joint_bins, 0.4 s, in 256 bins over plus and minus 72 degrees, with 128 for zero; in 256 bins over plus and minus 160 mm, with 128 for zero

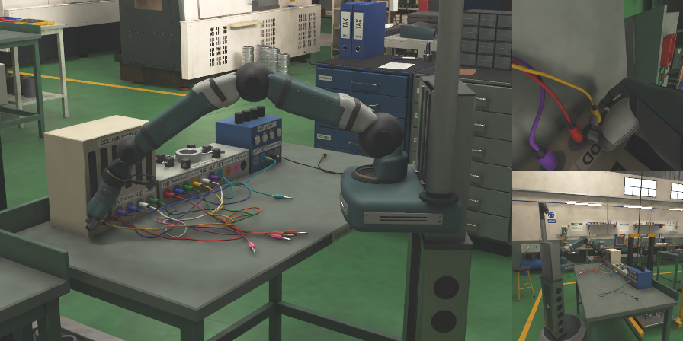R joints 0 61 65 22 -78, 791 -34 35, 32 -59 -74, 47 78 -42, 4, tips 23 33 106, 18 58 108, 6 45 63. Torso joints 665. Base. Camera 292 1943 767, 4 -96 -28, -100 -4 0

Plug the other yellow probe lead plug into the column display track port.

128 128 129 128 128 37 125 125 128 127 134 128 128 126 134 128 128 128 128
